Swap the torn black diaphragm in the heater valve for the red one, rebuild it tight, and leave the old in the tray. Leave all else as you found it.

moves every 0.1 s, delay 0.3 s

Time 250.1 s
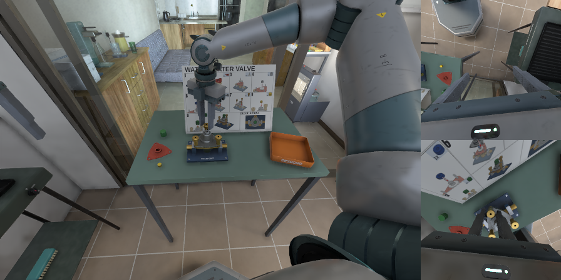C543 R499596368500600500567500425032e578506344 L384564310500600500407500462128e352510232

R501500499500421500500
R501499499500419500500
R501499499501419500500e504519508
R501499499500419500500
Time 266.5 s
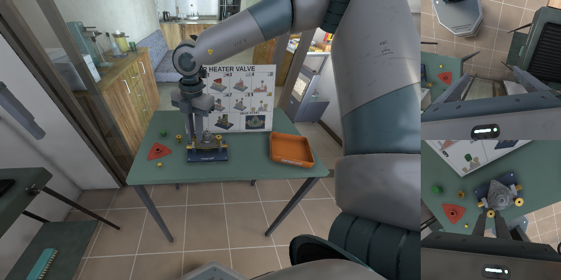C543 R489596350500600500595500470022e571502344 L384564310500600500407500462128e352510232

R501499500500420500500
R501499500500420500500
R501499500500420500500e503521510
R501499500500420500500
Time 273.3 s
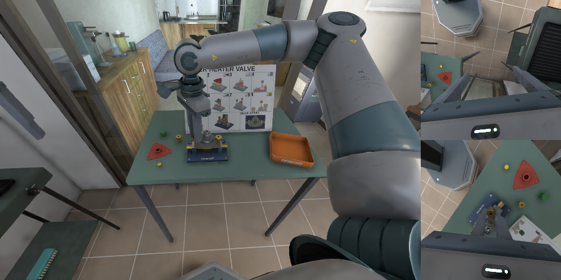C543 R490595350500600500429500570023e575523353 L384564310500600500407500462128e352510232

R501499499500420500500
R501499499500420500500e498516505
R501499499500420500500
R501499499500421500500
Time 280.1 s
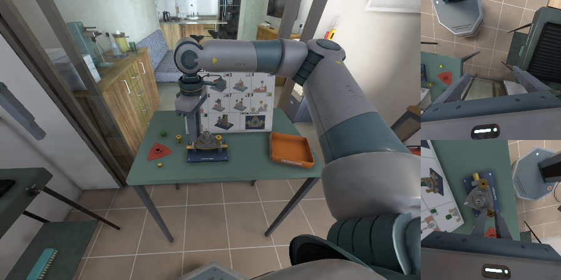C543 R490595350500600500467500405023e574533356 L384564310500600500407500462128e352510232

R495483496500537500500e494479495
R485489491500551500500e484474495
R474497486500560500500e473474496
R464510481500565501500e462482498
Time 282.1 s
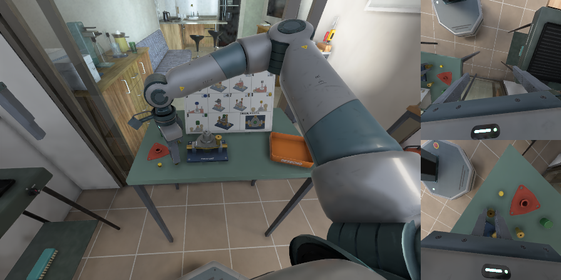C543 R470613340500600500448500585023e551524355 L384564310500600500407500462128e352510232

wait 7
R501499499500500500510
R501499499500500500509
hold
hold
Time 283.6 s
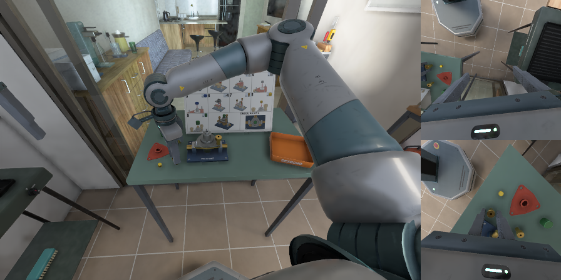C543 R470612340500600500449500586032e551524354 L384564310500600500407500462128e352510232

R523451505500567501500e526460484
R537449509500574501500e540457481
R550455512500577501500e551462480
R559463515500577500500e558468479
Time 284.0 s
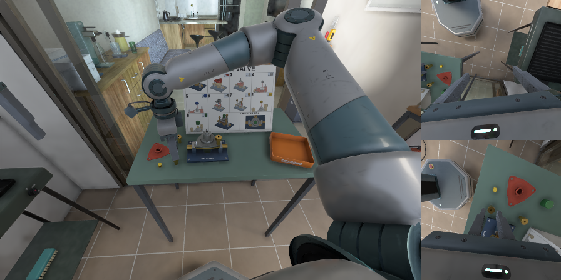C543 R472603340500600501494499600032e554515351 L384564310500600500407500462128e353510232

R564472516500578500500e561474477
R567480517500578500500e562480476
R565491516500578500500e558486477
R559501515500578500500e549491480
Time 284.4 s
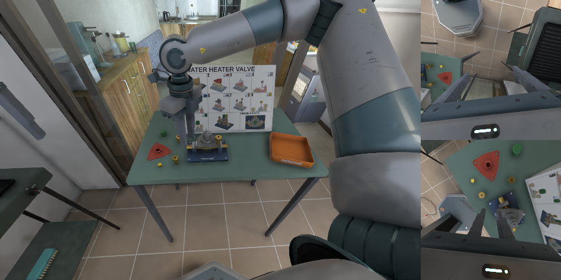C543 R488590345500600501569500572032e572504345 L384564310500600500407500462128e352510232

R546511511499577500500e533492484
R529518507499577500500
R515520503500571500500e503497497
R506517501500561499500e500510507
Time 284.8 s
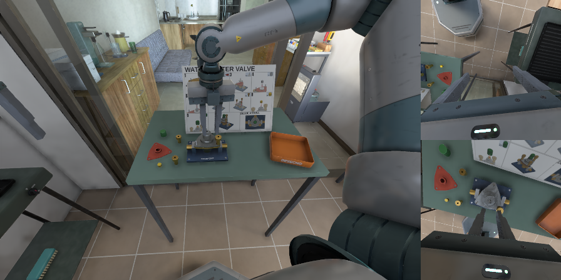C543 R507589350499600500600501497032e588500338 L384564310500600500407500462128e352510232

R502513500500545499500e501518511
R501508499500527500500e501517510
R501505500500524500500
R501502499500536500500
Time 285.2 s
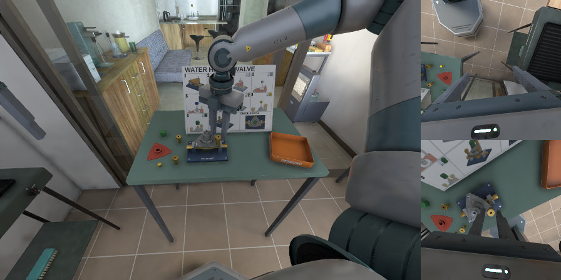C543 R510595351500600500575500434032e591501338 L384564310500600500407500462128e352510232

R501500499500541500500
R500499499500532500500
R500499499
hold
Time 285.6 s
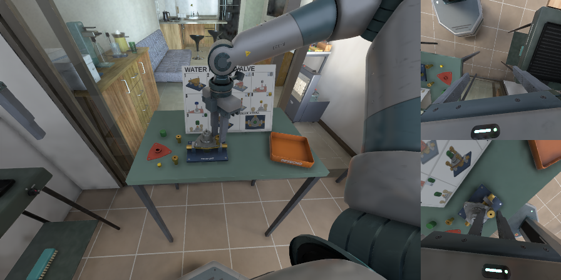C543 R510596351500600500548500412032e590502338 L384564310500600500407500462128e352510232

hold
hold
hold
R501499499501500500468
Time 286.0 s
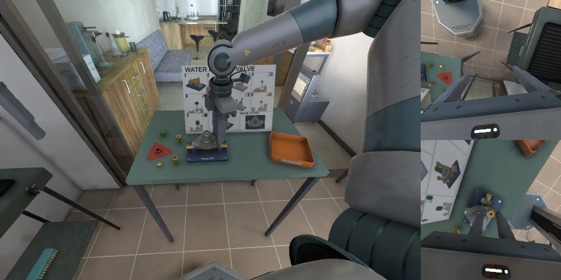C543 R510596351500600500535500406032e590501338 L384564310500600500407500462128e352510232

hold
hold
hold
hold
hold
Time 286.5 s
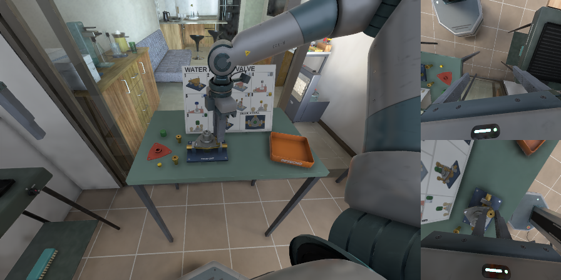C543 R510596351500600500535500406022e590501338 L384564310500600500407500462128e352510232

R500499499500476500500
R500499499500452500500e503513507
R500499499500432500500
R501499499500424500500
R501499499500421500500e506521510
R501499499500421500500
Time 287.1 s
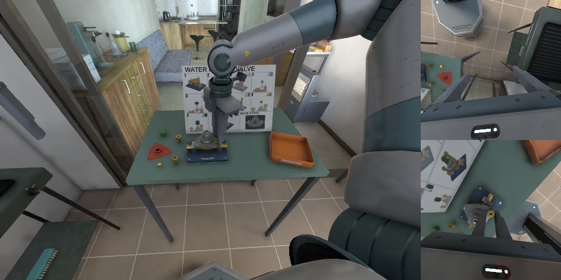C543 R510596351500600500566500425022e591503339 L384564310500600500407500462128e352510232

R501499499500420500500
R501499499500420500500e504520509
R501499499500420500500
R501499499500421500500e502517507
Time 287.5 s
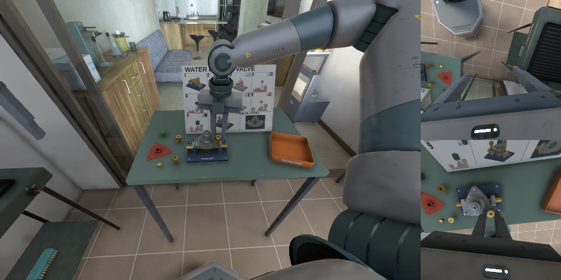C543 R510596351500600500600500500022e593510342 L384564310500600500407500462128e352510232

R501499499500421500500
R501499499500421500500
R501499499500420499500e500516507
R501499499500420499500
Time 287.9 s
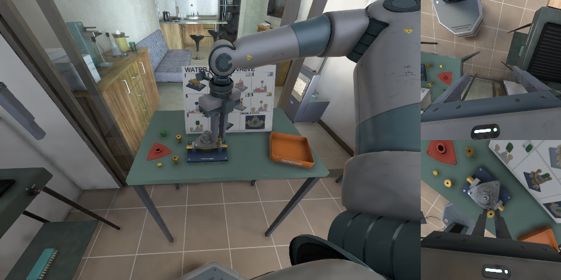C543 R510596351500600500566500575022e594515344 L384564310500600500407500462128e352510232

R501499499500420499500e499513506
R501499499500420499500
R501499499500420499500e500512505
R501499500500420500500
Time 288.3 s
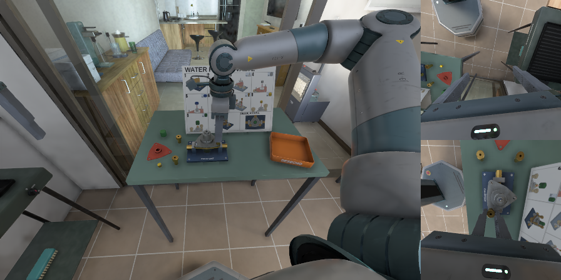C543 R510596351500600500486500599022e595521346 L384564310500600500407500462128e352510232

R501499500500420500500
R501499500501420500500e499512504
R501499500501421500500
R501499500501421500500
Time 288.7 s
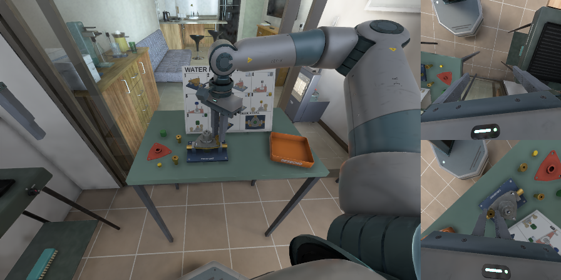C543 R510596351500600500416500554022e595525347 L384564310500600500407500462128e352510232

R501499500501421500500e498512504
R501499500501420500500
R501499500501420500500
R501499499501424500500e497512504
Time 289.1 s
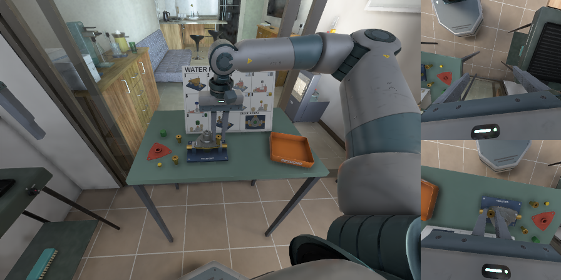C543 R510596351500600500404500473022e596529349 L384564310500600500407500462128e352510232

R501499499501444500500
R501499499501467500500
hold
hold
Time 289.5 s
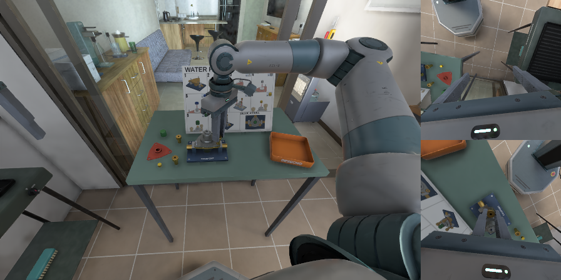C543 R510596351500600500453500412022e595532350 L384564310500600500407500462128e352510232

hold
hold
R501499500500523500510
R501499500500547500500e498491498
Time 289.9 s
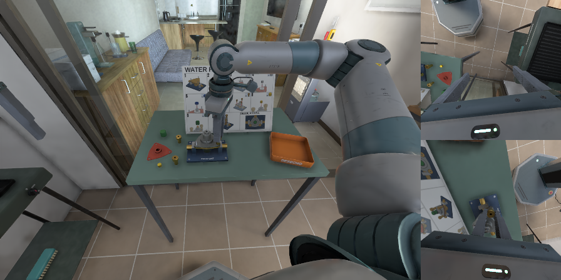C543 R510596351500600500464500407022e595533350 L384564310500600500407500462128e352510232

R501499500500568500500
R500499499500576500500
R500499499500579500500e499487497
R500499499500579500500
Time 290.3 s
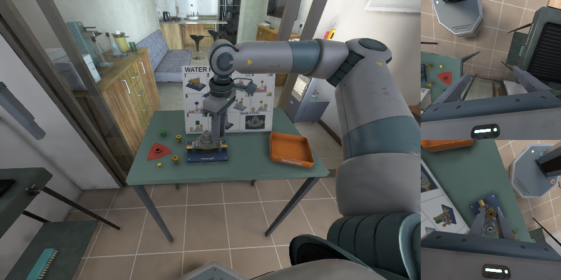C543 R510596351500600500433500426032e595531349 L384564310500600500407500462128e352510232

R500499499500580500500
R500499499500580500500e499488497
R501499499501580500500
R501499499501580500500
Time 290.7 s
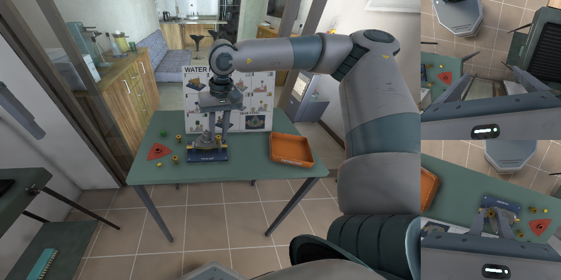C543 R510596351500600500400500501032e595527348 L384564310500600500407500462128e352510232

R501499499501580501500e499488496
R501499499500580501500
R500499499500580501500e498485495
R500499499500580501500
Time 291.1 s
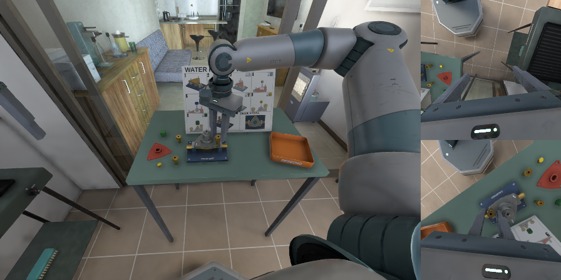C543 R510596351501600500436500577032e595523347 L384564310500600500407500462128e352510232

R500499499500580500500e496483495
R501499499500580500500
R501499499500579500500e496483494
R501499499500579500500
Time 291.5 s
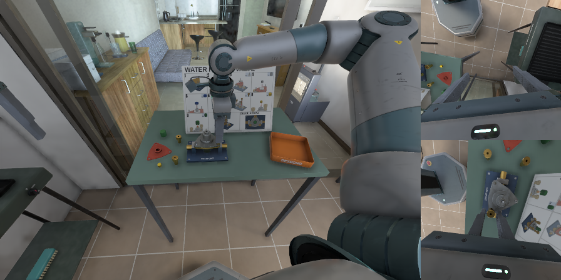C543 R510596351500600500516500599032e595519345 L384564310500600500407500462128e352510232

R501499500501580500500
R501499500501580500500e495483494
R500499500501580501500
R500499499500580501500e495480492
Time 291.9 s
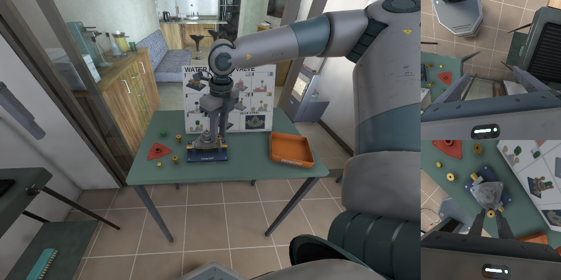C543 R510596351500600500585500553032e594513343 L384564310500600500407500462128e352510232

R500499499500580501500
R501499499500581500500
R501499499500577500500e491480492
R501499499500539500500e497497500
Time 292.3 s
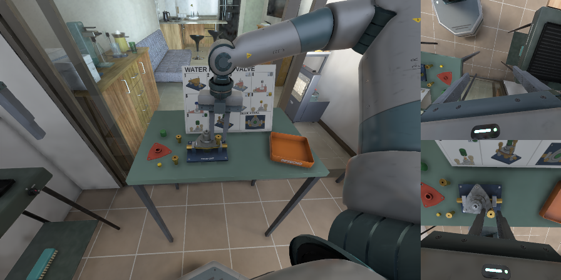C543 R510596351500600500596500471032e592508341 L384564310500600500407500462128e352510232

R501499499500492500468e503515507
R501499499500451500500
R501500500500431500500
R501499500500423500500
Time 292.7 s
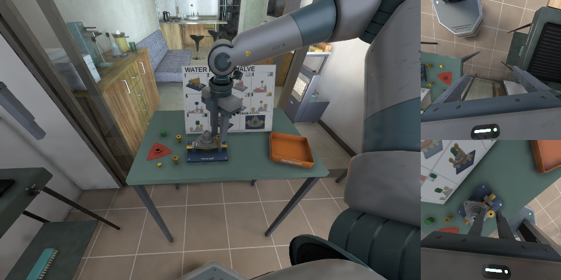C543 R510596351500600500567500426026e592505340 L384564310500600500407500462128e352510232

R501499500500421500500e503520509
R501499500500420500500
R501499500500419500500
R501499500500420499500e500515507
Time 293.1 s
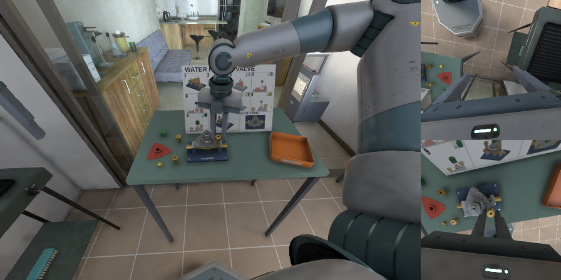C543 R510596351500600500600500492023e594513343 L384564310500600500407500462128e352510232

R501499500501420499500
R500499500501420500500
R500499500501420500500e499515506
R500499500501420500500
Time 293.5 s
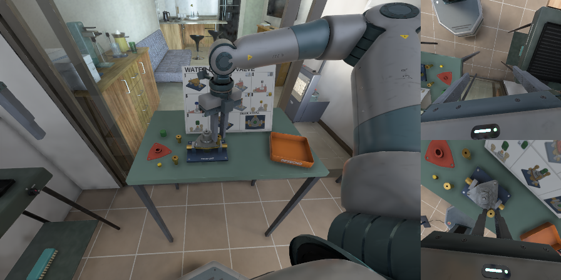C543 R510596351500600500571500571023e595518345 L384564310500600500407500462128e352510232

R500499500501420500500
R500499500501420500500e499514505
R500499499501420500500
R500499499501420500500e500511504
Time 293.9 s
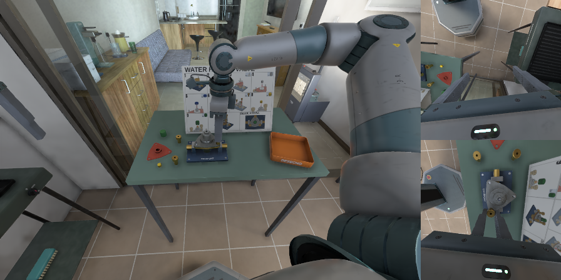C543 R510596351500600500493500600023e595523347 L384564310500600500407500462128e352510232

R500499499501420500500
R500499499501420500500
R500499499500420500500e499514505
R500499499500420500500
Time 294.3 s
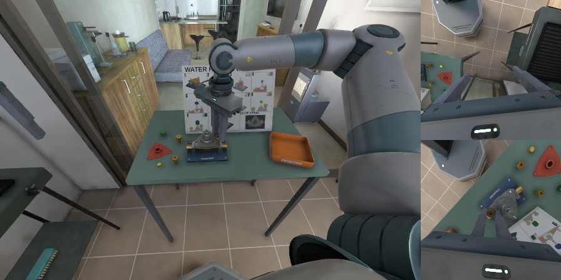C543 R510596351500600500420500560023e595526348 L384564310500600500407500462128e352510232

R500499499500420500500e498512504
R501499499500420500500
R501499499500421500500e499511503
R501499499500421500500
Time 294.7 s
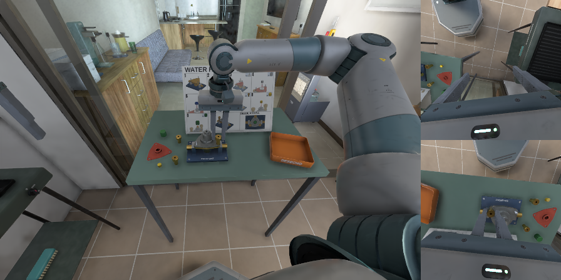C543 R510596351500600500402500479023e595531349 L384564310500600500407500462128e352510232

R501499499500437500500
R501499499500460500500
hold
hold
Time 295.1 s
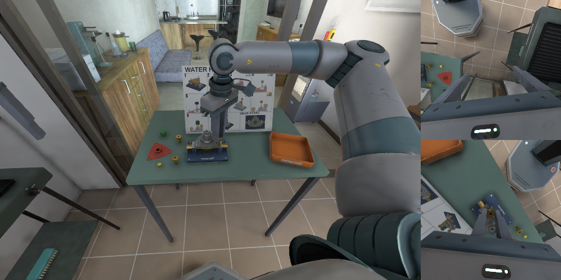C543 R510595351500600500449500414023e595534350 L384564310500600500407500462128e352510232

hold
hold
R501499499500524500510e499494499
R501499499500548500509
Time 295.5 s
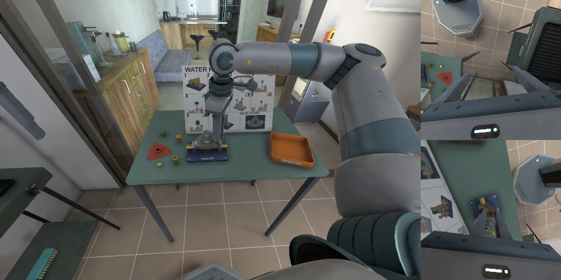C543 R510596351500600500464500407023e595535350 L384564310500600500407500462128e352510232

R501499499500568500500
R501500499500576500500e499490498
R500499499500578500500
R500499499500579500500e499487497
